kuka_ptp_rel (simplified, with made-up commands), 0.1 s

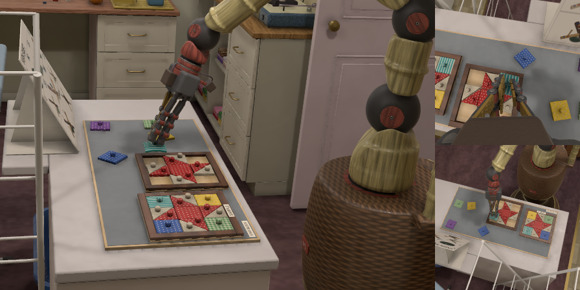R joints 22 -5 43 95 31 31 -66, 586 -142 94, 38 14 -91, 33 -94 0, 13. Torso joints 181. Camera 698 1558 795, -15 -91 -39, -99 12 8

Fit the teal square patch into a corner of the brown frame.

PTP_REL {A1 0.14, A2 0.17, A3 0.17, A4 -0.15, A5 0.30, A6 0.09, A7 -0.66}
GRIP(10.6)
